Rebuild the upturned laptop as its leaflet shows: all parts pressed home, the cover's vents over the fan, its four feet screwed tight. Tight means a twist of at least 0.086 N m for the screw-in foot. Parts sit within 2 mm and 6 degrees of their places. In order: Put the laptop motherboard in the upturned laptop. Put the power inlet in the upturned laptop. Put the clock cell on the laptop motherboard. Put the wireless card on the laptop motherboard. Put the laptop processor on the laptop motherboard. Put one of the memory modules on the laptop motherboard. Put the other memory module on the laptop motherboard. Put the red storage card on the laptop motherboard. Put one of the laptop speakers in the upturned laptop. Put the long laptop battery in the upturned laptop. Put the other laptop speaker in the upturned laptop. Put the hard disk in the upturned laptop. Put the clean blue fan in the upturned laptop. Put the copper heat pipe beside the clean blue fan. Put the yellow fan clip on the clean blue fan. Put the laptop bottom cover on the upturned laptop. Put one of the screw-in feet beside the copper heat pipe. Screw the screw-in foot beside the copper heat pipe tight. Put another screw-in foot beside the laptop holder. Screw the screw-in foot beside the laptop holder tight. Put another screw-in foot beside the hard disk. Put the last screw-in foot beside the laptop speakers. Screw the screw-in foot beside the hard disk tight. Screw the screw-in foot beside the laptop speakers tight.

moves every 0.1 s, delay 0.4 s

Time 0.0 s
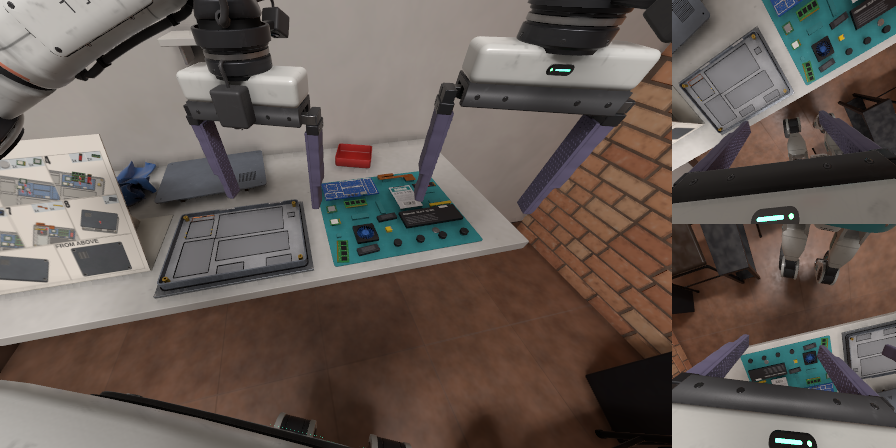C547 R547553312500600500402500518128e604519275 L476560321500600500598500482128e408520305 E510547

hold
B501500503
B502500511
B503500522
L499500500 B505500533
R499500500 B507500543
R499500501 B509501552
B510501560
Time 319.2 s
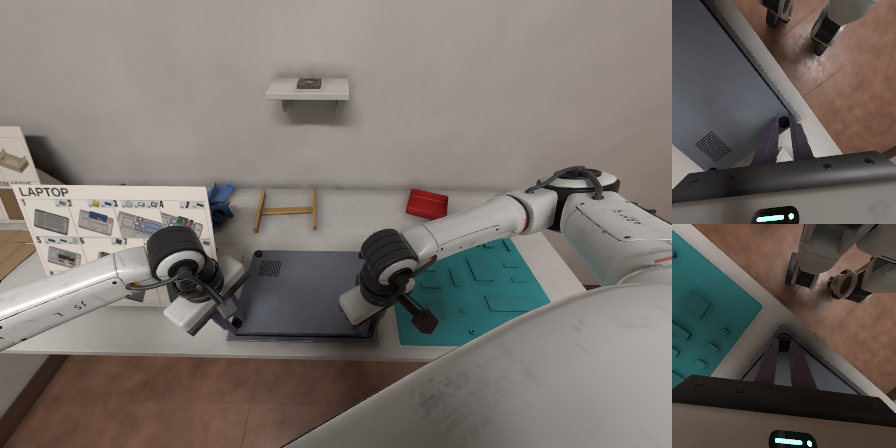C547 R518633297500600500409500458020e590558317 L445633298500600501441500419020e389555249 E476547

R501500501500557500500 L500500499500557500500
R501500501500557499500 L500500499500557500500
R501500501500557499500 L500500500500557500500
R501500501500557500500 L500500500500557500500e502492504
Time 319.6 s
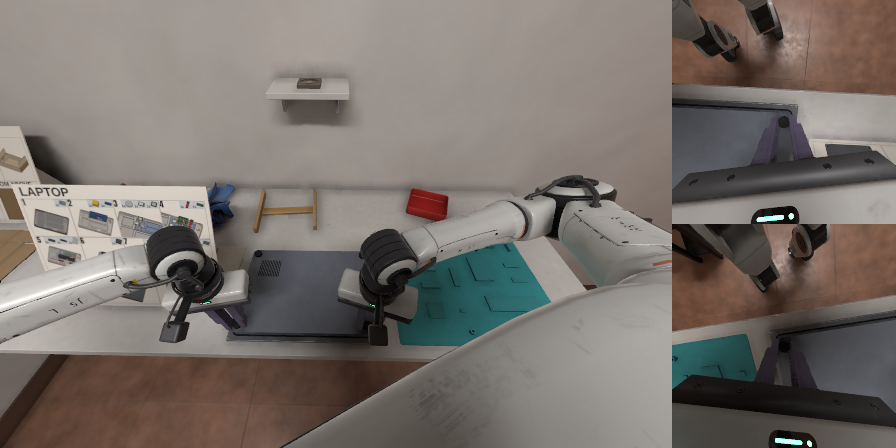C547 R518633297500600500409500542020e591561316 L445633298500600501400500493020e389552250 E476547

R501500500500557500500 L500500500500557500500
R501500500500557500500 L500500500500557501500
R501500500500557500500 L500500500500557501500
R501500500500557500500 L500500500500557500500
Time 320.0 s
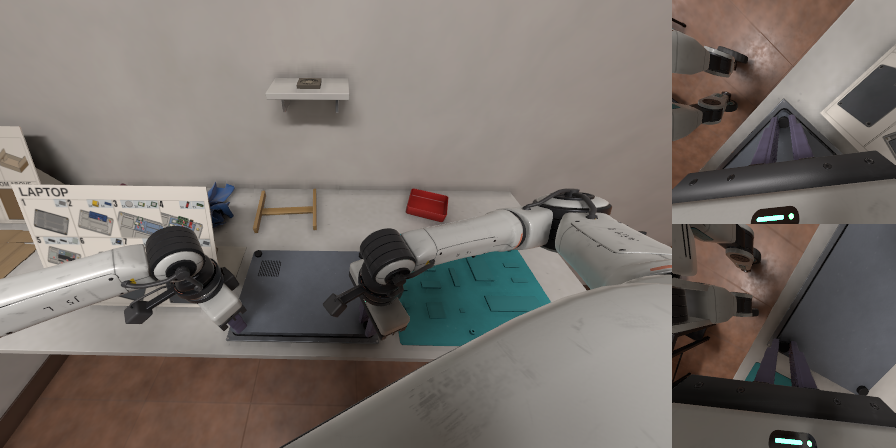C547 R518633297500600500473500596020e591566314 L445633298501600501430500571020e389549251 E476547

R501500500500557500500 L499500500500557500500
R501500500499557500500 L499500500500557500500
R501500500499557500500 L499500500500557500500e501491503
R501500500500557500500e500510493 L500500500500557500500
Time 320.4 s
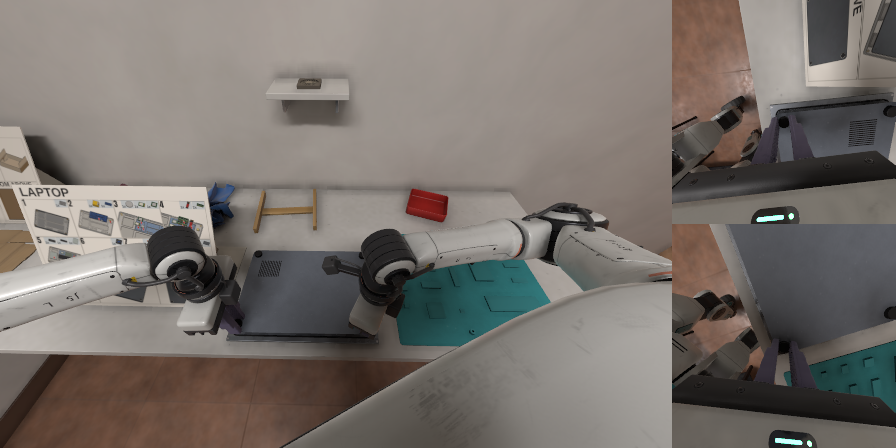C547 R518633297500600500556500583020e592571311 L445633298500600500508500600020e389546252 E476547

R501500500500557500500 L500500500500557500500
R501500500500557500500 L500500500500557500500
R500500500500557500500 L500500500500557500500
R500500500500557500500 L500500500500557500500
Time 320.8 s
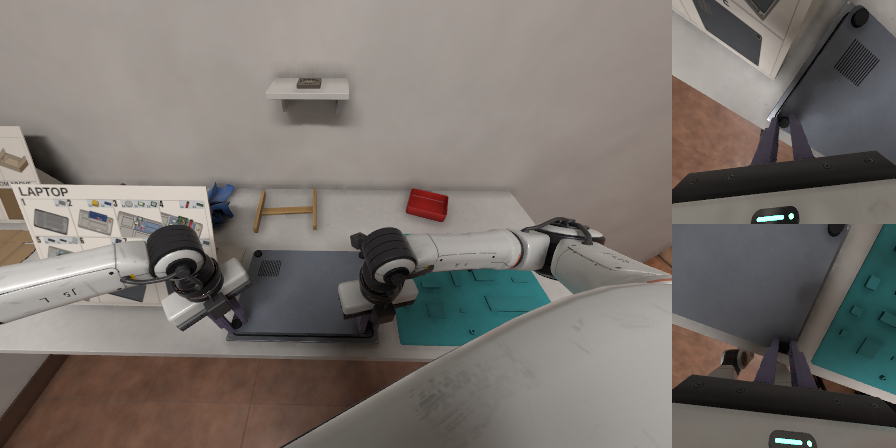C547 R518633297499600500599501511020e592576307 L445632298501600500581500558020e389543253 E476547

R500500500500549500500 L500500500500549500500
R500500500500535500500 L500500500500535500500
R500500500500521500500 L500500500500521500500
L500500500500509500500
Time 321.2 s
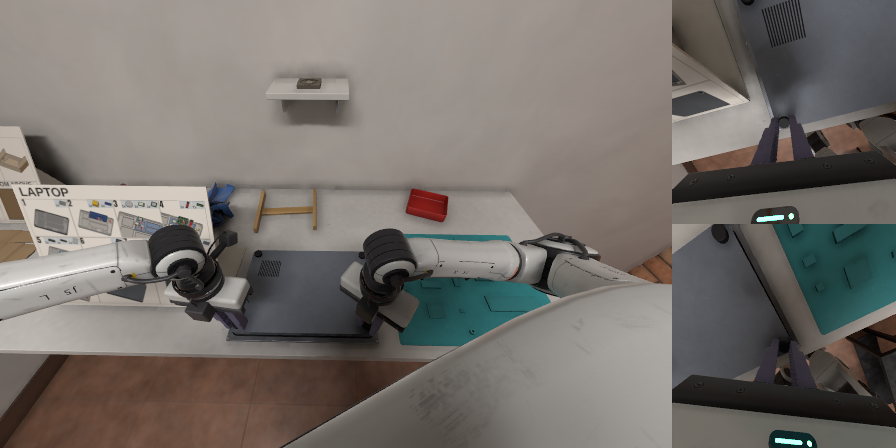C547 R518633297499600500573501431020e592581303 L445633298500600499597500476020e390541254 E476547

hold
hold
R500500500500500500514 L500500500500500500514
R500500500500500500505 L500500500500500500505
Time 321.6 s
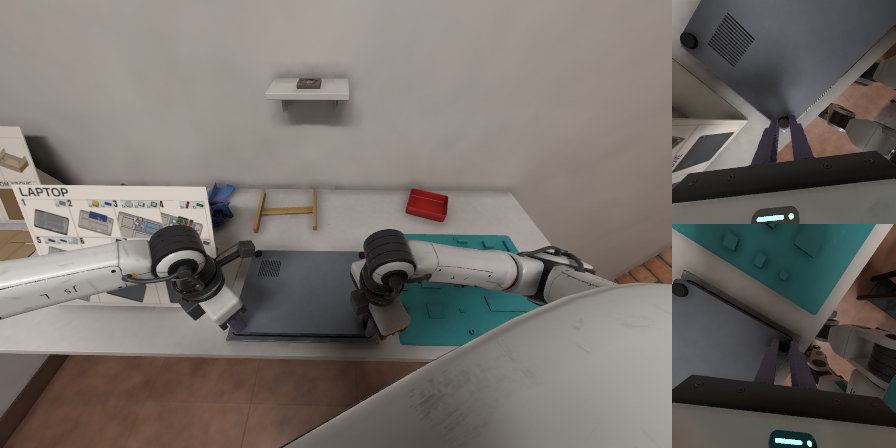C547 R518633297500600500534501406020e591586300 L445633298500600499576500435020e390540254 E476547

hold
hold
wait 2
R500500500500496500500 L500500500500496500500
R500500500500476500500 L500500500500476500500
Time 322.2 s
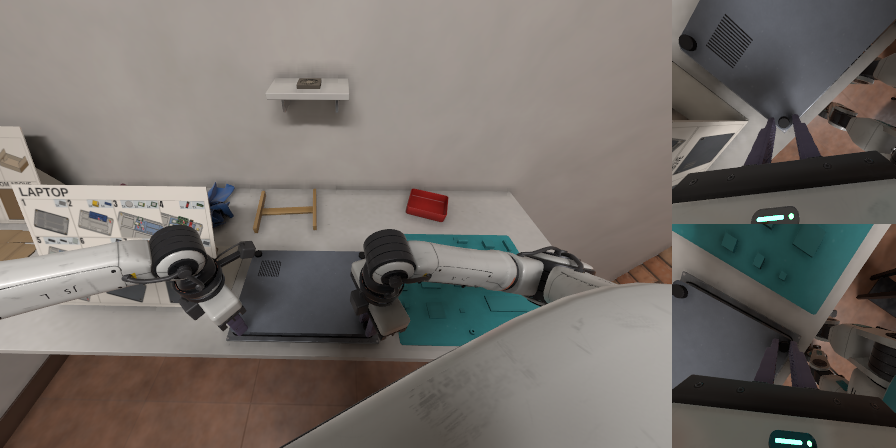C547 R518633297500600500534501406030e591586299 L445633298500600499576500434034e390540254 E476547

R500500500500455500500 L500500500500454500500
R500500500500445500500 L500500500500445500500
R500500500500443500500 L500500500500443500500e499501499
R500500500500443500500e502484512 L500500501501443500500
